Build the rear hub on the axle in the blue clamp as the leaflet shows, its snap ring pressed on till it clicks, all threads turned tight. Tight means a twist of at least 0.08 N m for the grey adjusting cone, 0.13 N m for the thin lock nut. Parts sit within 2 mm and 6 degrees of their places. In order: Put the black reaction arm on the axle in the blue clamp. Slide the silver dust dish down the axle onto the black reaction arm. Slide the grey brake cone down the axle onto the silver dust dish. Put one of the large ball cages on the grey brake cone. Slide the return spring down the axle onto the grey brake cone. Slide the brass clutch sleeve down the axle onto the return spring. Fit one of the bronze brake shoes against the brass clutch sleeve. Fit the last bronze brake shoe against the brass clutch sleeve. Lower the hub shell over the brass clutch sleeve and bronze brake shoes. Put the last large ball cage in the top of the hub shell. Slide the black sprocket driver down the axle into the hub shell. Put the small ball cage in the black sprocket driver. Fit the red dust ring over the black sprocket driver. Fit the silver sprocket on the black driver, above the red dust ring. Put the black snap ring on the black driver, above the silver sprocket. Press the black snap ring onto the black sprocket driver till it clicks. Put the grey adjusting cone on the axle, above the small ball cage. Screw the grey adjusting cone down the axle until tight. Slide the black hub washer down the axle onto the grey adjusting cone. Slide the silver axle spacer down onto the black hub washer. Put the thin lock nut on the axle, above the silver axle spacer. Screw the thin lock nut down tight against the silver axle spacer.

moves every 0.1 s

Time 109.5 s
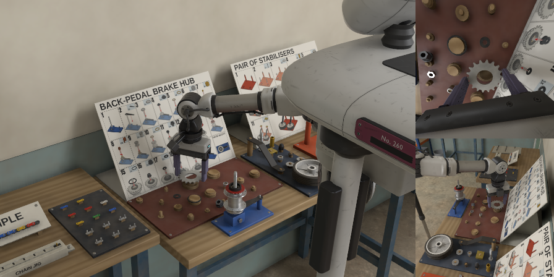C528 R492726622499600499407499537075e575653594

R520460472
R523460466
R525462464
R525462464
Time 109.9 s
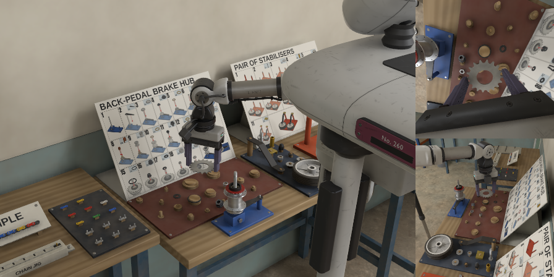C528 R501710609499600500407499537075e588643592

R525462464
R525461463
R526464462
R528469460
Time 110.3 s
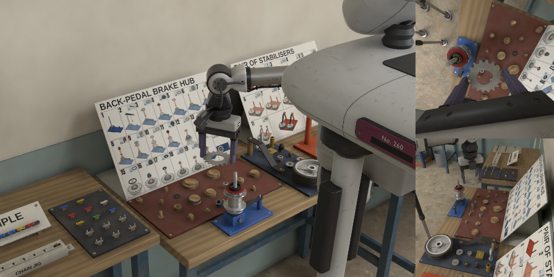C528 R510696595499600500407499537075e600633587

R528480460e529491487
R528495461e527497488
R521513469e520505493
R511527483
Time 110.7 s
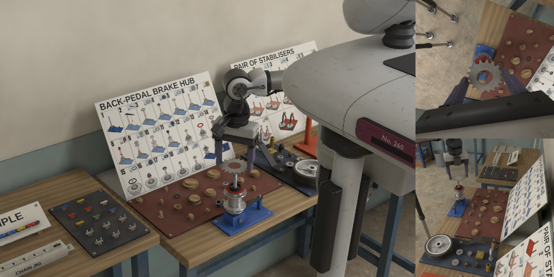C528 R521693580499600500407499537075e611630582

R503533495
R500531500
R500521500
R500510499500500500500
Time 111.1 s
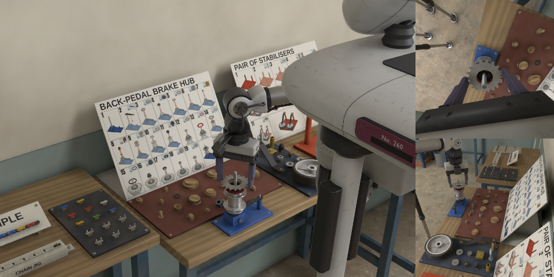C528 R521705579499600499407499537075e611636584

hold
R500500500
hold
R500500501
R500502501
R500504501
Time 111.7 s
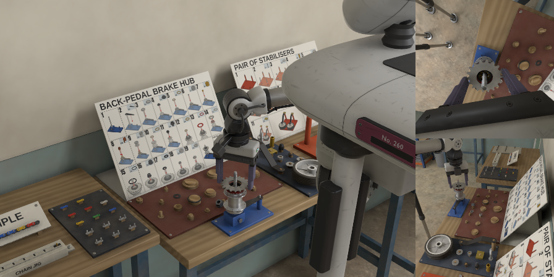C528 R521706579499600499407500537075e611637584

R500505500
R500506500
R500507500
R500505500
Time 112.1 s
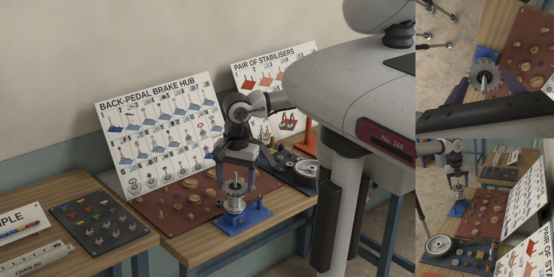C528 R521709579499600499407500537075e610638584

R500502500
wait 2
R500501500500500500510
R500501500500500500509
hold
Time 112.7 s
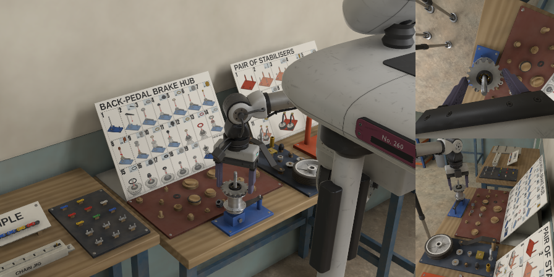C528 R521709579499600499407499537085e610638584

R500500500
R500495500
R500486500
R499473501
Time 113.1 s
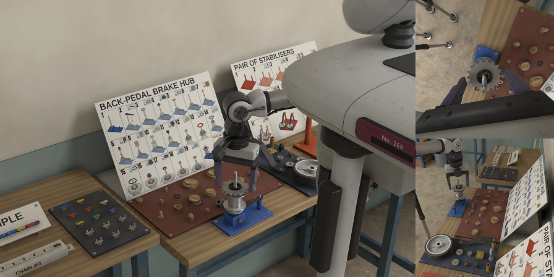C528 R521707579499600500407499537084e611637584

R498461501
R491460508500500500469
R478471519
R467489527
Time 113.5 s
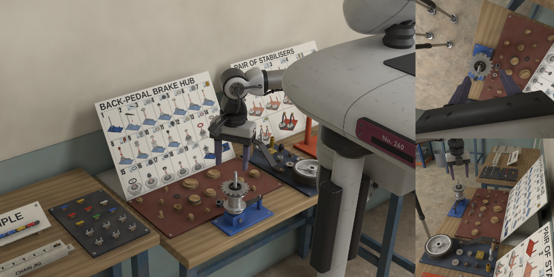C528 R517692583499600500407499537056e607630584

R464508529
R468525526
R475538521501500500500
R480545517
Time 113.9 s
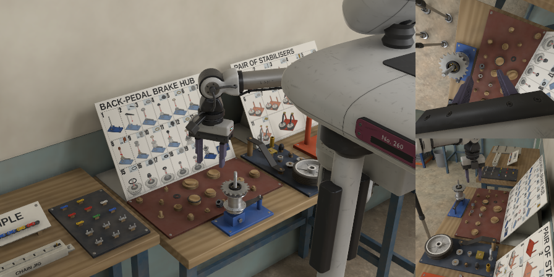C528 R504700593500600499407500537053e594635590

R482548515
R483549515
R483548514
R485541512
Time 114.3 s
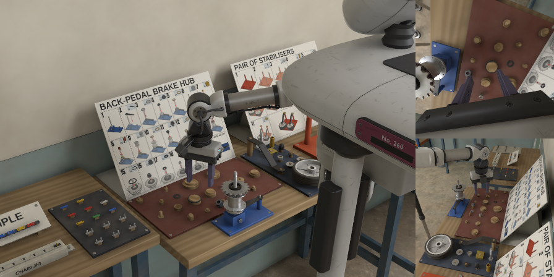C528 R497720600500600499407500537053e585646593

R489531509
R494519506
hold
R499502500
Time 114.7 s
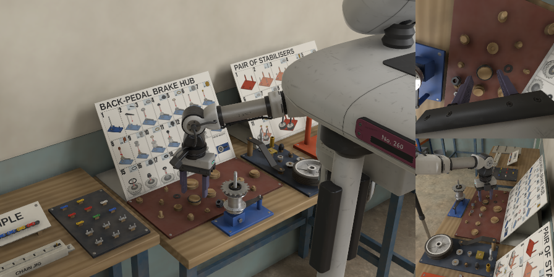C528 R494729602499600499407500537053e581651594

hold
hold
R500505500
R500510500
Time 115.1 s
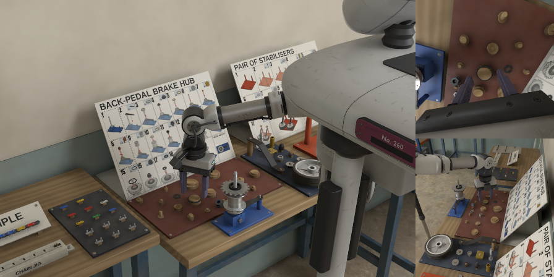C528 R494729602499600500407499537053e581651594

R500511500
R500507500
R500503500
hold
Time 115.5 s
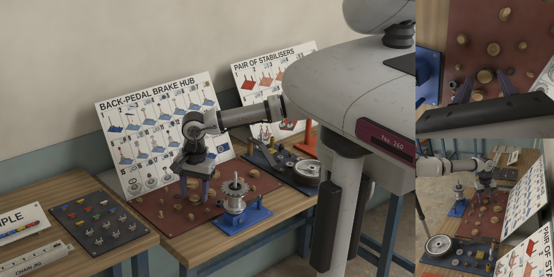C528 R494733602499600499407500537053e581653594

R500501500500500500482
hold
hold
hold
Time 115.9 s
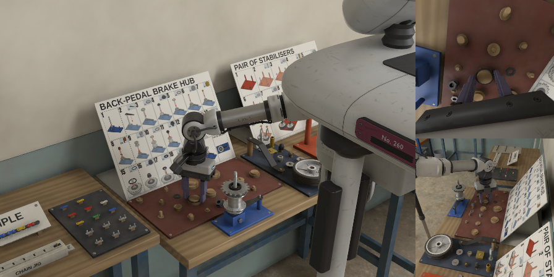C528 R494733602499600499407500537041e581653594

hold
hold
R500498500
R500489500
R501478499
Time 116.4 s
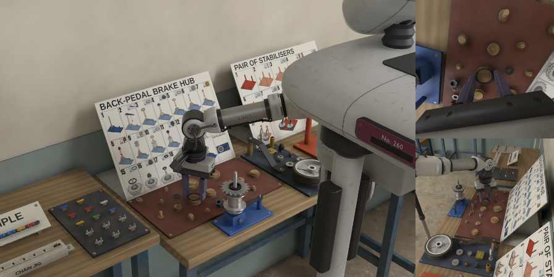C528 R494730602499600500407499537041e581652594

R508466493
R517458486
R523454481
R525454479
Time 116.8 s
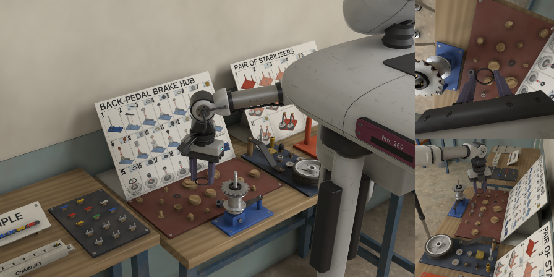C528 R501713596499600500407499537041e588642592

R526455478
R527455478
R528456477e528480487
R529460477
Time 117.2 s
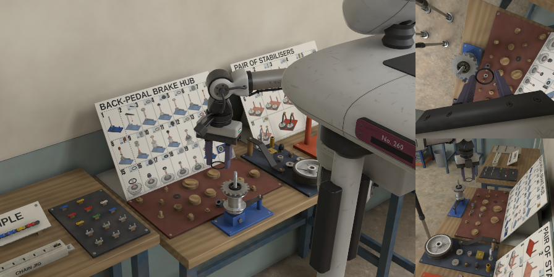C528 R512694587499600501407499537041e600632587

R530478475
R529499476
R519519484
R508531493
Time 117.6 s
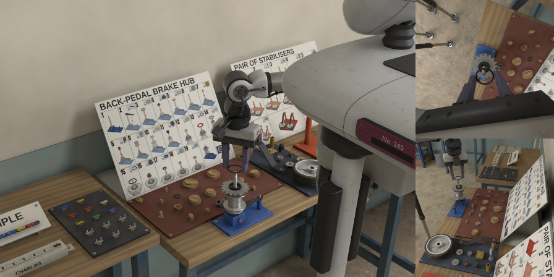C528 R521696579499600500407499537041e611631582

R501532499
R500526500499500500500
R500514500
R500505500500500500500
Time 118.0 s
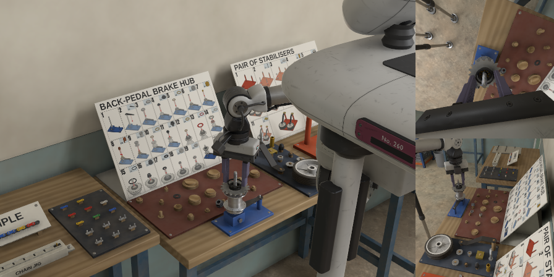C528 R521704579499600499407500537041e611636584

hold
hold
R500502500
R500505500
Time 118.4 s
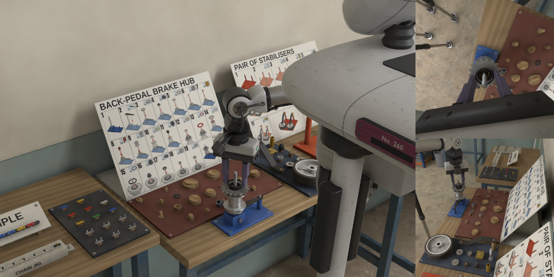C528 R521705579500600499407500537041e610636584

R500507500
R500506500
R500504500
hold
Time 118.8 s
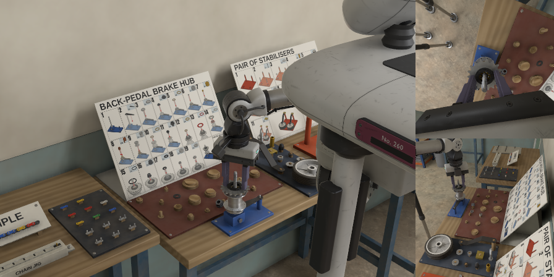C528 R521707579500600499407500537041e610637584

hold
R500500500
R500500500500500500510
R500500500500500500507
hold
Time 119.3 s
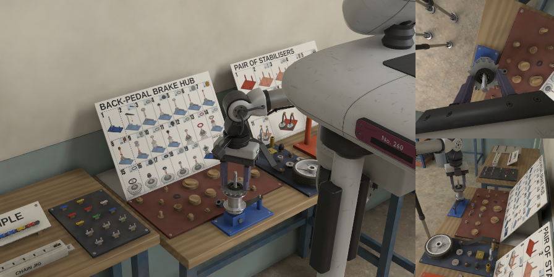C528 R521707579500600499407500537051e610637584

hold
hold
R500498500
R500496500500500500489
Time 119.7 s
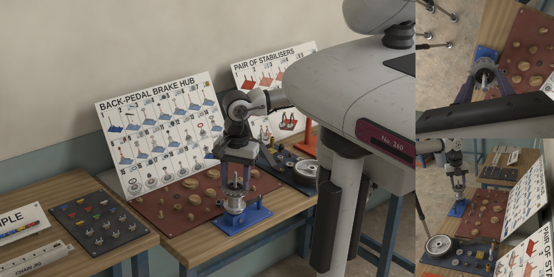C528 R521707579500600499407500537041e610637584

hold
hold
R500503500
R500506500
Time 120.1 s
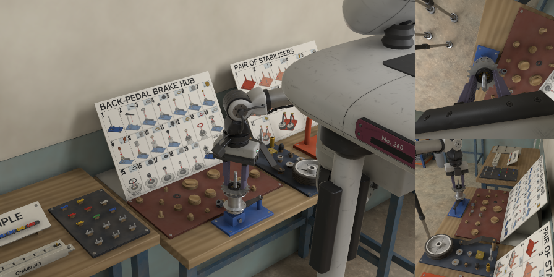C528 R521707579499600499407500537037e610637584

R500509500
R500513500
hold
hold
R500512500
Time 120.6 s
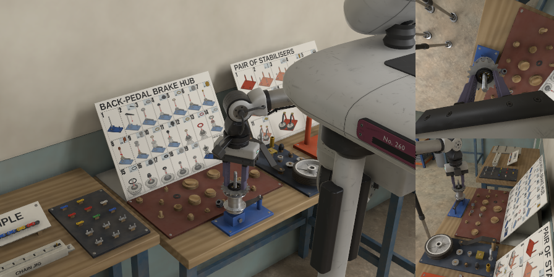C528 R521707579499600500407499537037e610637584

hold
R500506500
R500500500500500500511
R500499500
R500499499500500500500
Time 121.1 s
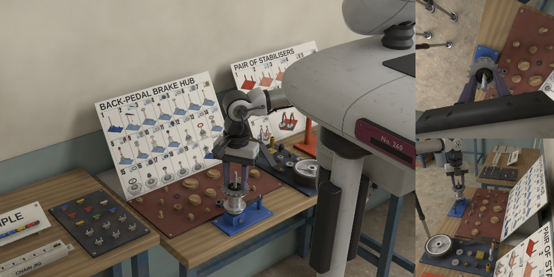C528 R521707579500600500407500537037e610637584

R500499499
hold
hold
hold
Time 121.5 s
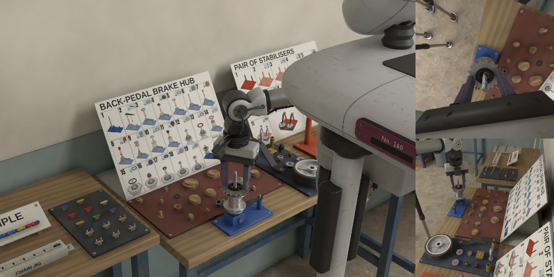C528 R521707579500600500407500537047e610636584

R500502500
R500504500
hold
R500501500
